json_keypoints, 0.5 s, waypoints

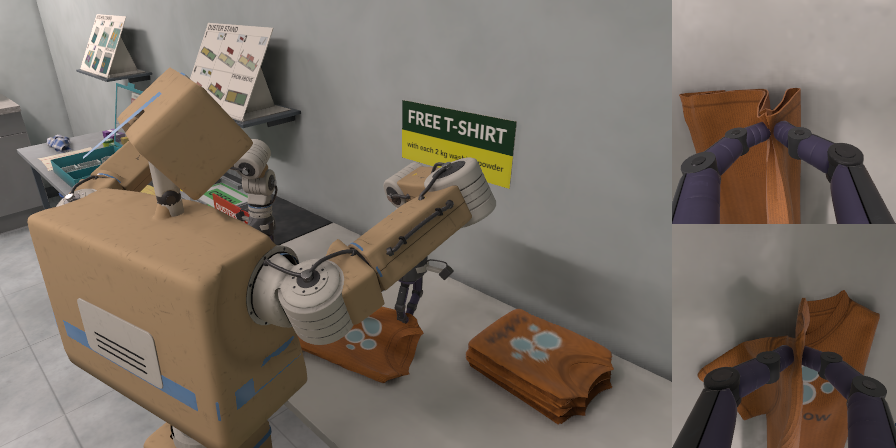R 408 -233 889, -10 1 -99, -99 0 10, 0, tips 0 1 143, 0 18 144. L 412 198 882, -9 0 -100, 100 -1 -9, 1, tips 0 -1 144, 0 -18 144. Base. Camera -443 -657 1579, 73 52 -44, 56 -83 -5
{"right": {"points": [420.5, -233.9, 1008.5, 418.3, -233.0, 888.2, 398.4, -232.9, 890.2], "thumb": [0.0, 1.1, 143.4], "index": [0.0, 17.7, 144.2]}, "left": {"points": [423.1, 197.5, 1001.5, 422.4, 198.0, 881.1, 401.8, 198.2, 883.0], "thumb": [0.0, -0.9, 143.8], "index": [0.0, -18.2, 144.4]}, "base": [0.0, 0.0, 0.000]}

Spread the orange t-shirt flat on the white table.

{"right": {"points": [390.6, -234.2, 1039.5, 382.2, -233.6, 919.4, 362.5, -233.2, 922.4], "thumb": [0.0, 22.8, 128.5], "index": [0.0, -17.0, 125.3]}, "left": {"points": [399.9, 197.4, 1026.8, 392.6, 197.4, 906.6, 372.8, 197.9, 909.4], "thumb": [0.0, -23.5, 128.2], "index": [0.0, 17.2, 124.6]}, "base": [0.1, 0.0, 0.000]}
